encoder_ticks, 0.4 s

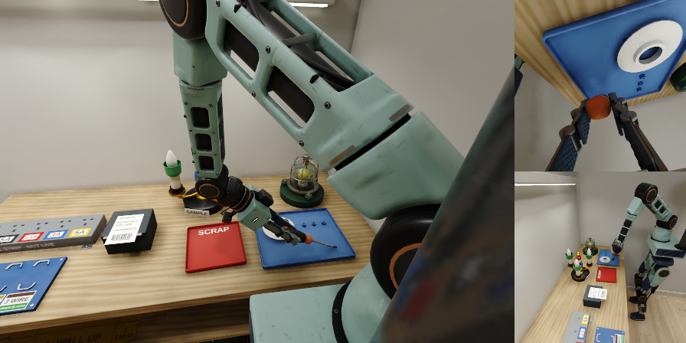R joints -41 53 -10 116 -42 47 -19, 385 16 89, 2 -72 -70, 100 2 1, 32. Torso joints 453. Base. Camera -87 187 580, 85 -13 -51, -14 -99 2
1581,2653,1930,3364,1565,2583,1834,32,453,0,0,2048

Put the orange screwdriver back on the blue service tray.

1577,2731,1943,3313,1572,2560,1861,0,453,0,0,2048
